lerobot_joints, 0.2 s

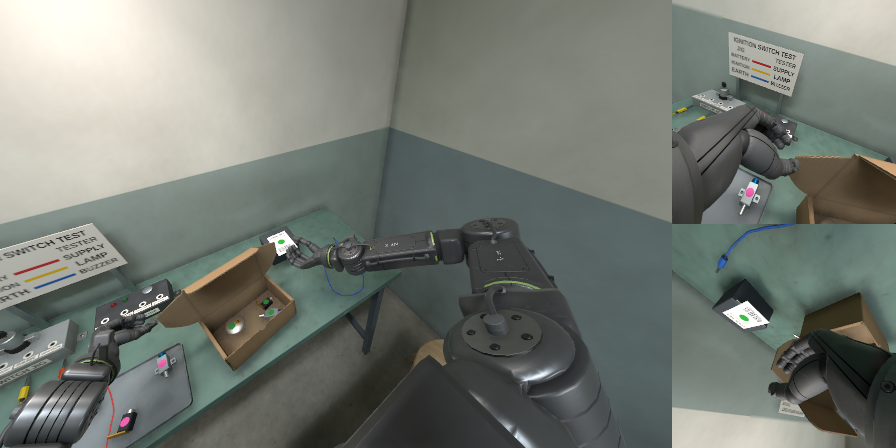R joints 48 68 -78 107 -27 -13 -66, 577 -252 1025, 92 30 26, 16 34 -93, 22, tips 12 22 105, 18 56 105, 3 57 105, -10 57 102, -23 59 91. L joints 20 35 -33 115 8 -55 104, 570 130 1022, 47 -66 -59, -81 -59 0, 22, tips 12 -22 105, 17 -56 105, 4 -57 105, -10 -57 102, -23 -59 92. Torso joints 822. Base. Camera 121 -53 1503, 61 -47 -64, -61 -79 0
{"right_j1.pos": 47.8, "right_j2.pos": 68.1, "right_j3.pos": -78.5, "right_j4.pos": 107.2, "right_j5.pos": -26.5, "right_j6.pos": -13.2, "right_j7.pos": -66.2, "right_grip.pos": 27, "right_thumb_x.pos": 12.3, "right_thumb_y.pos": 22.1, "right_thumb_z.pos": 104.5, "right_index_x.pos": 17.6, "right_index_y.pos": 56.4, "right_index_z.pos": 105.0, "right_middle_x.pos": 3.4, "right_middle_y.pos": 56.7, "right_middle_z.pos": 105.4, "right_ring_x.pos": -10.4, "right_ring_y.pos": 57.2, "right_ring_z.pos": 102.3, "right_little_x.pos": -23.0, "right_little_y.pos": 58.7, "right_little_z.pos": 91.4, "left_j1.pos": 19.6, "left_j2.pos": 35.1, "left_j3.pos": -33.0, "left_j4.pos": 115.0, "left_j5.pos": 7.9, "left_j6.pos": -55.5, "left_j7.pos": 104.0, "left_grip.pos": 27, "left_thumb_x.pos": 12.1, "left_thumb_y.pos": -21.9, "left_thumb_z.pos": 104.9, "left_index_x.pos": 17.3, "left_index_y.pos": -56.2, "left_index_z.pos": 105.3, "left_middle_x.pos": 3.6, "left_middle_y.pos": -56.8, "left_middle_z.pos": 105.4, "left_ring_x.pos": -10.1, "left_ring_y.pos": -57.3, "left_ring_z.pos": 102.4, "left_little_x.pos": -23.1, "left_little_y.pos": -58.8, "left_little_z.pos": 91.6, "t1.pos": 822.3, "forward.pos": 0.0, "left.pos": 0.0, "turn_left.pos": 0.0}

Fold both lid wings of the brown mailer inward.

{"right_j1.pos": 50.0, "right_j2.pos": 68.2, "right_j3.pos": -78.4, "right_j4.pos": 109.5, "right_j5.pos": -9.0, "right_j6.pos": -14.0, "right_j7.pos": -53.7, "right_grip.pos": 27, "right_thumb_x.pos": 12.4, "right_thumb_y.pos": 21.8, "right_thumb_z.pos": 104.6, "right_index_x.pos": 17.6, "right_index_y.pos": 56.6, "right_index_z.pos": 105.0, "right_middle_x.pos": 3.4, "right_middle_y.pos": 56.3, "right_middle_z.pos": 105.4, "right_ring_x.pos": -10.4, "right_ring_y.pos": 57.3, "right_ring_z.pos": 102.4, "right_little_x.pos": -22.9, "right_little_y.pos": 58.6, "right_little_z.pos": 91.4, "left_j1.pos": 19.8, "left_j2.pos": 35.1, "left_j3.pos": -33.1, "left_j4.pos": 114.9, "left_j5.pos": 8.0, "left_j6.pos": -55.6, "left_j7.pos": 103.9, "left_grip.pos": 28, "left_thumb_x.pos": 12.2, "left_thumb_y.pos": -21.5, "left_thumb_z.pos": 105.0, "left_index_x.pos": 17.3, "left_index_y.pos": -56.4, "left_index_z.pos": 105.3, "left_middle_x.pos": 3.6, "left_middle_y.pos": -56.6, "left_middle_z.pos": 105.5, "left_ring_x.pos": -10.2, "left_ring_y.pos": -57.2, "left_ring_z.pos": 102.4, "left_little_x.pos": -23.0, "left_little_y.pos": -58.7, "left_little_z.pos": 91.6, "t1.pos": 822.3, "forward.pos": 0.1, "left.pos": -0.1, "turn_left.pos": 0.0}
